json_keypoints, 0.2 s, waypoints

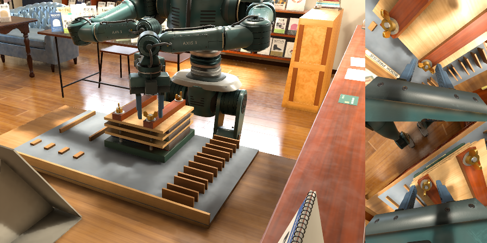R 347 -52 161, 0 0 -100, 36 93 0, 50. L 528 58 160, 0 0 -100, -61 79 0, 50. Base. Camera 1404 589 603, -82 -40 -42, -44 90 2
{"right": {"points": [346.5, -51.8, 280.9, 334.2, -84.5, 160.8, 359.4, -18.9, 160.9]}, "left": {"points": [528.0, 58.4, 280.2, 506.7, 85.6, 160.1, 549.2, 30.4, 160.3]}, "base": [0.0, 0.0, 0.000]}

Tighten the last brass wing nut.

{"right": {"points": [347.3, -51.5, 280.4, 347.2, -86.4, 160.3, 347.8, -16.1, 160.5]}, "left": {"points": [528.9, 58.1, 280.4, 497.0, 71.4, 160.3, 561.2, 44.4, 160.5]}, "base": [0.0, 0.1, 0.000]}
